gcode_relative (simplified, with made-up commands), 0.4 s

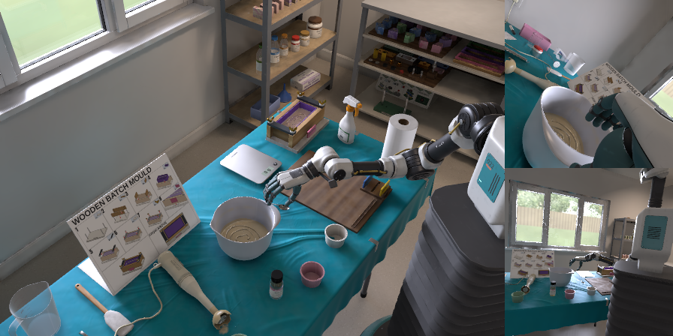R 545 -350 185, 44 7 -90, 89 14 44, 62, tips 15 8 124, 21 85 125, 4 85 126, -12 86 122, -27 88 109. Base. Camera 874 816 1434, -15 -73 -67, -98 20 0

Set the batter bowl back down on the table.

G91 G1 X-29.1 Y-5.4 Z63.8
